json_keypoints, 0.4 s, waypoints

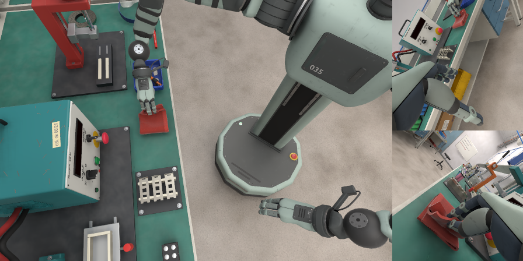R 388 -420 41, 26 26 -93, 67 65 37, 0, tips 12 33 104, 21 43 106, 5 44 106, -8 35 49. L 446 90 121, 0 -1 -100, -26 96 -1, 81, tips 13 10 103, 18 -89 104, 3 -89 105, -11 -90 102. Camera 637 -78 760, -35 -22 -91, -58 81 3
{"right": {"points": [355.8, -450.6, 152.3, 380.9, -426.0, 37.1, 394.2, -413.1, 44.5], "thumb": [12.0, 32.6, 104.0], "index": [20.7, 43.1, 105.8], "middle": [4.7, 44.0, 105.8], "ring": [-8.4, 35.2, 48.5]}, "left": {"points": [446.5, 91.2, 240.6, 433.1, 138.7, 120.2, 459.5, 41.6, 121.0], "thumb": [12.6, 10.3, 103.3], "index": [17.7, -89.0, 104.3], "middle": [3.4, -89.5, 105.3], "ring": [-10.6, -90.1, 102.1]}}

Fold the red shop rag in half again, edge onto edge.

{"right": {"points": [348.2, -458.4, 149.7, 365.5, -441.3, 30.2, 394.5, -413.2, 46.3], "thumb": [12.9, 21.7, 104.7], "index": [19.4, 58.4, 104.8], "middle": [5.1, 56.6, 104.8], "ring": [-8.3, 33.5, 55.8]}, "left": {"points": [446.8, 91.6, 240.5, 433.1, 139.1, 120.1, 459.9, 42.1, 120.9]}}
